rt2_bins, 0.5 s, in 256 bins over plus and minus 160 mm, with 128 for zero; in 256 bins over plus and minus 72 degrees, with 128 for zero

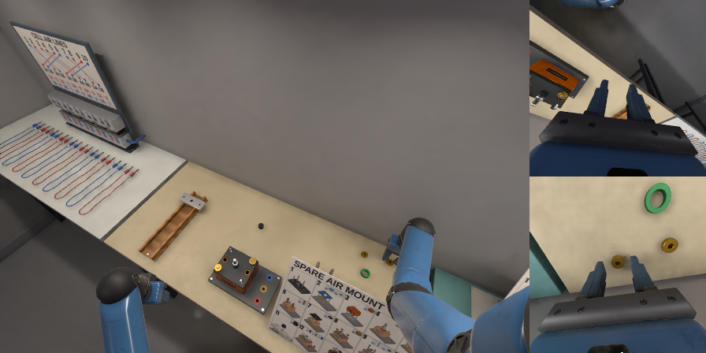R 446 -533 859, 0 0 -100, 58 82 0, 45. L 360 274 1001, 18 -3 -98, 11 99 -1, 34. Base. Camera 108 -8 1765, 67 -7 -74, -11 -99 0

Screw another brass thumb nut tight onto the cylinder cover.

0 130 127 110 127 128 128 134 128 128 128 128 128 128 162 128 128 128
